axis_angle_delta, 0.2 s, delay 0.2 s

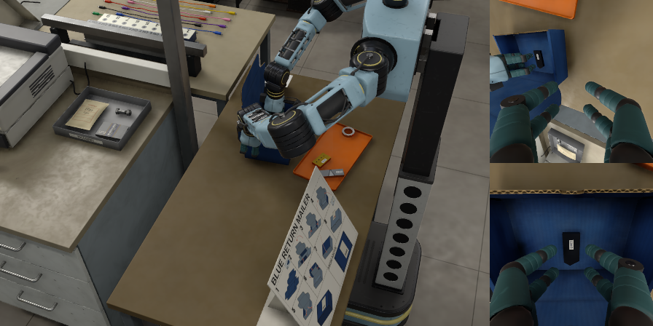R 411 -43 74, 5 1 -100, -5 100 1, 37, tips 18 -27 130, 19 26 130, -19 27 131, -19 -26 131. L 404 191 195, 14 -42 -90, 2 91 -42, 35, tips 19 26 131, 19 -26 131, -19 -26 131, -19 26 131. Base. Camera -50 1432 1491, 25 -64 -72, -94 -33 -4

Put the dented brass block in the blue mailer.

right position: -9.7 4.1 3.1; rotation: -0.04 0.04 1.00 21.2; gripper: 3.8; thumb: 0.0 0.0 0.1; index: 0.0 0.1 0.1; middle: 0.0 0.1 0.0; ring: 0.0 -0.1 0.0
left position: 0.0 0.0 0.0; rotation: -0.02 -0.97 0.24 0.1; thumb: 0.0 0.0 0.0; index: 0.0 0.0 0.0; middle: 0.0 -0.1 0.0; ring: 0.0 0.0 0.0
base: 0.0 0.0 0.0
